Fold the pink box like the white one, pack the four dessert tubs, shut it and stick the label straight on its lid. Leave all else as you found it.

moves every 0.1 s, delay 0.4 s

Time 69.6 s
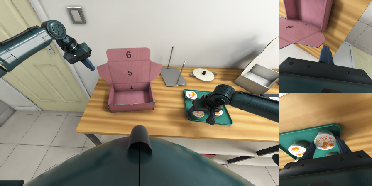C549 R577628330503597525400500509066e627558263 L437588370533593517406534492000e389546293 E500549

R470470523500497500497 L500500500
R462483529500496500500
R458491532500495500500
R457493532500495500500
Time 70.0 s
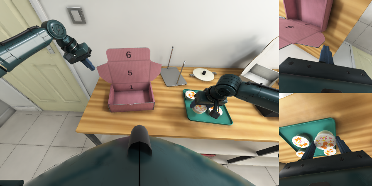C549 R574615332502597526400500508066e627555264 L437588370533593517406534492000e389546293 E500549

R457493532500495500500
R457493532500495500500
R456494531501495501500
R455494529501496501500
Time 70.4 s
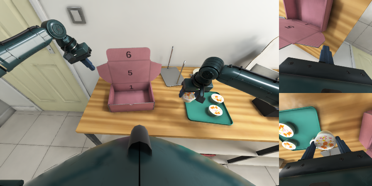C549 R558607344501597526400500502066e618558280 L437588370533593517406534492000e389546293 E500549

R452495523501497500500e459497528
R449497516500498500500e458496525
R448499508e459498520
R447500503501499500500
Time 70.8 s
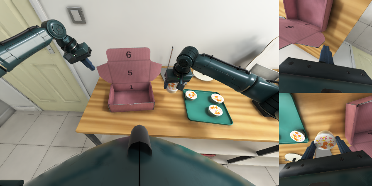C549 R540605357498597526400500494066e602561295 L437588370533593517406534492000e389546293 E500549

R446501501
R446501500
R446500500
R446501500
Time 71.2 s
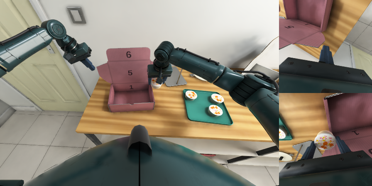C549 R518604362498597525400500492066e584560306 L437588370533593517406534492000e389546293 E500549

R447502500
R448505500e450493499
R455516501
R465530501
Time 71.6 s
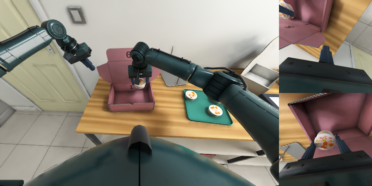C549 R495604362498597526400500492066e564560311 L437588370533593517406534492000e389546293 E500549

R480542501
R493545501
R500538501
R501526501500500500512
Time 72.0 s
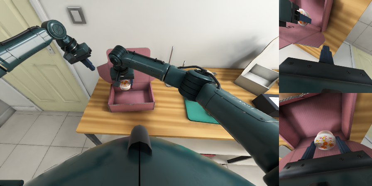C549 R475609362498597525400501492066e543559311 L437589370533593517406534492000e389546293 E500549

R500513501
R500505500
hold
hold
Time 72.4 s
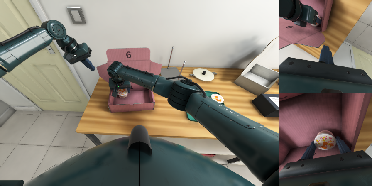C549 R471626363498597526400500492066e534565306 L437589370533593517406534492000e389546293 E500549

hold
R501484499
R501467498
R505455498e518482511
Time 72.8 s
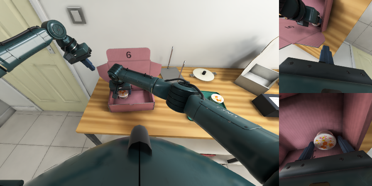C549 R471628363498597526400500492078e533566305 L437589370533593517406534492000e389546293 E500549

R513454498e523482512
R530466499500501500500e538490510
R544482499e548499507
R553494499e554505502
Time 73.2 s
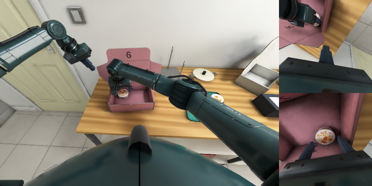C549 R472619362498597526400500492078e535564307 L437589370533593517406534492000e389546293 E500549

R555499499499501500507e553505498
R555501498
R554501498500502500500
R555501499
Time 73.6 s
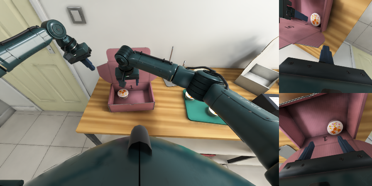C549 R486606362498596526400500492078e550560311 L437588370533593517406534492000e389546293 E500549

R555502499
R555502498499501499500
R554501496499502500500e542496482
R553502491499502500500
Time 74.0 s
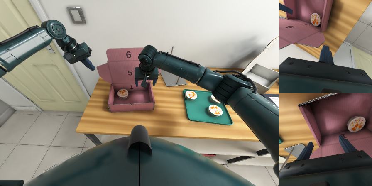C549 R509607361498596526400500494085e572562309 L437588370533593517406534492000e389546293 E500549

R552504486500502500500
R550505482500502500500
R551505479500503499500
R550505478500503499500
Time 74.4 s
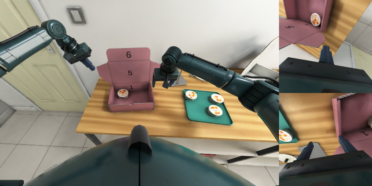C549 R532607360499597526400500496085e591562302 L437588370533593517406534492000e389546293 E500549

R550506478499503500500
R550506478499503500500
R550505478500503500500e529485462
R550505479500503500500e526482462
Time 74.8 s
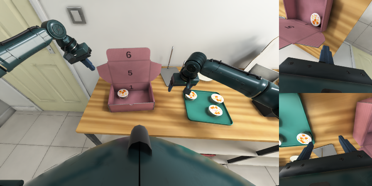C549 R554609352500596526400500500085e608561290 L437588370533593517406534492000e389546293 E500549

R549505478
R549506478499502500500
R548505479500503500500
R542504482500503500500
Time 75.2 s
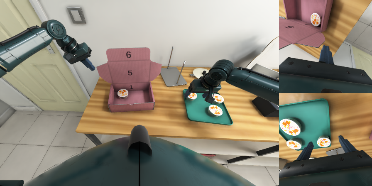C549 R575611343501596526400500504085e622557274 L437588370533593517406534492000e389546293 E500549

R532503486
R518502493
hold
R500500500
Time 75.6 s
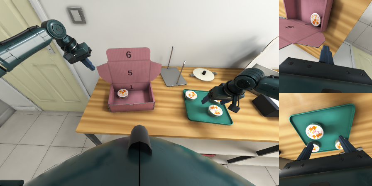C549 R596614335502597526400500508085e631549257 L437588370533593517406534492000e389546293 E500549

hold
hold
hold
R501515501
R501529502500501500497
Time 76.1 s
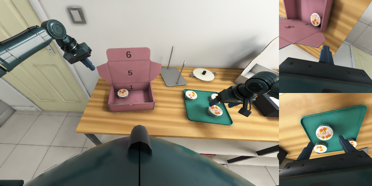C549 R602614332502597526400500508085e633546251 L437588370533593517406534492000e389546293 E500549

R501534501
R501527500500500500497
R500515500
R499505500500500500497
hold
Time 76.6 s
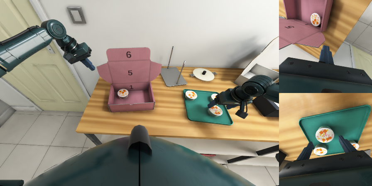C549 R602620333502597526400500509082e632548252 L437588370533593517406534492000e389546293 E500549

R501500500500500500497
hold
R500500500500500500497
hold
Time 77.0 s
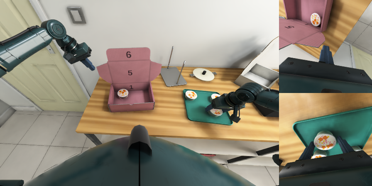C549 R602628333502597526400500509076e631550254 L437588370533593517406534492000e389546293 E500549

R500500500500500500497
hold
R500500500500500500497
hold
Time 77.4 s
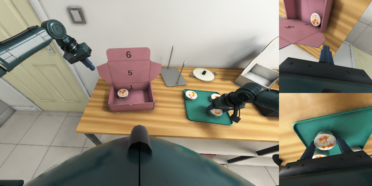C549 R603628333502597526400500509070e631550254 L437588370533593517406534492000e389546293 E500549

R500500500500500500497
R500500500500500500497
R500500500500500500497
R500500500500500500497
R500500500500500500497
R500497500500500500497
R500484500500500500497
R498469501
R488460503500499500497
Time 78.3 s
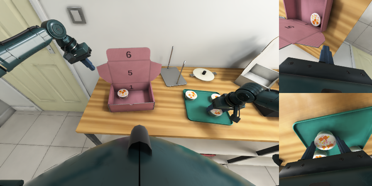C549 R602628333502597526400500509066e631550254 L437588370533593517406534492000e389546293 E500549

R477460507500498500500
R463471511500498500500
R453484513500497500500e490511530
R448492514500496500500
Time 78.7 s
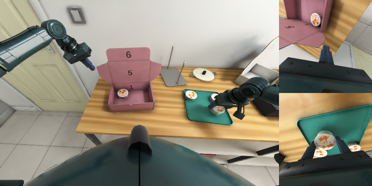C549 R602619333502597526400500509066e632548253 L437588370533593517406534492000e389546293 E500549

R448494514500496500500
R448495514500496500500
R448495515500496500500
R448495514500496500500
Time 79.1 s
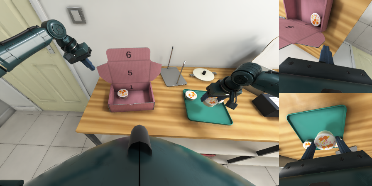C549 R585609337501597526400500505066e630550260 L437588370533593517406534492000e389546293 E500549

R448495514501496500500e470508538
R448495514501496500500
R448494513500497500500
R447495510500497501500
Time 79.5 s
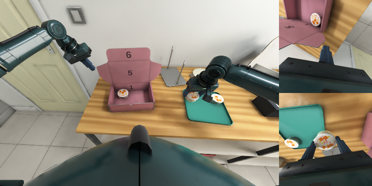C549 R563606343500597525400500499066e621557276 L437588370533593517406534492000e389546293 E500549

R446497507
R446499503500498500500
R446500500
R446500497e458501520
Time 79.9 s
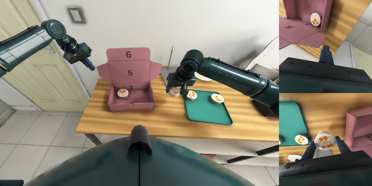C549 R541604348499597526400500494066e607560292 L437588370533593517406534492000e389546293 E500549

R447500496e457500517
R447501496501500501497e455500514
R446502496
R446502496
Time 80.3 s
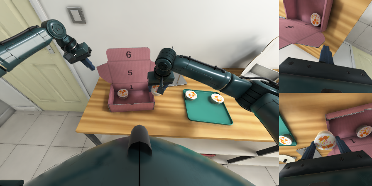C549 R518604349498597525400500491066e589563303 L437588370533593517406534492000e389546293 E500549

R448504496
R454516496
R464530497
R480542498
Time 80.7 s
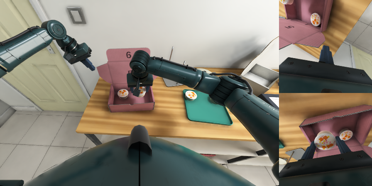C549 R495605347498597526400500492066e570563309 L437589370533593517406534492000e389546293 E500549

R493545499e492516493
R500538500
R501527500500500500512
R501514499
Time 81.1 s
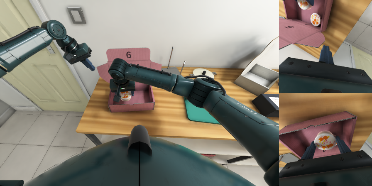C549 R477613345498597526400500492066e552566309 L437589370533593517406534492000e389546293 E500549

hold
hold
hold
hold
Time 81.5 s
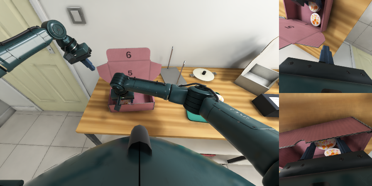C549 R477628345498597525400500492072e549572306 L437589370533593517406534492000e389546293 E500549

R500484500
R501467499
R506455498
R514454499
R530466502500501500500e529485507
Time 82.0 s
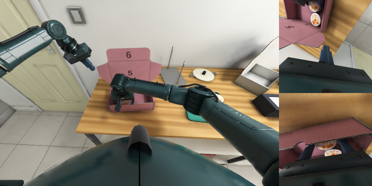C549 R477628345498597526400500492078e549572306 L437589370533593517406534492000e389546293 E500549

R544483505500501500507
R553495506500501500500
R555499506
R555501506499502499500
